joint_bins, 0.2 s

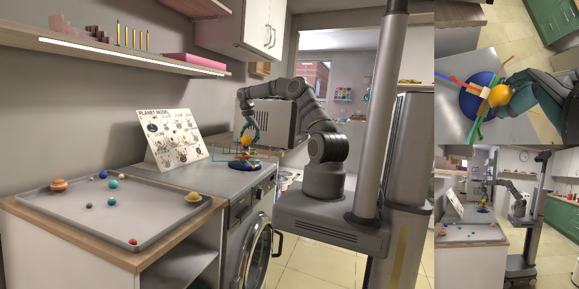R joints 50 39 28 65 -28 91 138, 454 -288 146, 36 12 -92, -87 -31 -38, 48, tips 13 9 105, 19 69 105, 4 70 105. Torso joints 526. Base. Camera -15 919 348, 46 -87 -18, -88 -47 5

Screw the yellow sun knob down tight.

125 131 123 121 140 133 165 161 129 126 128 128 129 128 128 129 128 128 128 128 128
